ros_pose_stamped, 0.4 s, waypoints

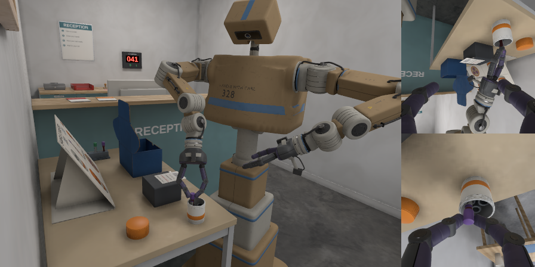R 469 42 91, 35 29 -89, -64 77 0, 10, tips 0 -13 146, 0 13 146. L 330 174 200, 15 -85 -50, 98 17 1, 84, tips 0 51 146, 0 -50 146. Base. Camera 1051 482 494, -78 -56 -26, -59 80 4
right_pose: {position: {x: 0.4694, y: 0.0416, z: 0.0910}, orientation: {x: -0.328, y: 0.915, z: 0.078, w: 0.220}}
right_gripper: {position: 0.0100}
right_thumb: {thumb_x: 0.0000, thumb_y: -0.0131, thumb_z: 0.1457}
right_index: {index_x: 0.0000, index_y: 0.0135, index_z: 0.1464}
left_pose: {position: {x: 0.3302, y: 0.1740, z: 0.2001}, orientation: {x: 0.557, y: 0.662, z: -0.320, w: 0.386}}
left_gripper: {position: 0.0838}
left_thumb: {thumb_x: 0.0000, thumb_y: 0.0505, thumb_z: 0.1460}
left_index: {index_x: 0.0000, index_y: -0.0499, index_z: 0.1464}
base: {forward: 0.0000, left: 0.0000, turn_left: 0.000}

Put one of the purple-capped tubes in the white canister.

right_pose: {position: {x: 0.4690, y: 0.0416, z: 0.0821}, orientation: {x: -0.328, y: 0.915, z: 0.079, w: 0.220}}
right_gripper: {position: 0.0000}
right_thumb: {thumb_x: 0.0000, thumb_y: -0.0051, thumb_z: 0.1423}
right_index: {index_x: 0.0000, index_y: 0.0016, index_z: 0.1415}
left_pose: {position: {x: 0.3301, y: 0.1738, z: 0.1999}, orientation: {x: 0.557, y: 0.662, z: -0.320, w: 0.386}}
left_gripper: {position: 0.0836}
left_thumb: {thumb_x: 0.0000, thumb_y: 0.0507, thumb_z: 0.1460}
left_index: {index_x: 0.0000, index_y: -0.0499, index_z: 0.1461}
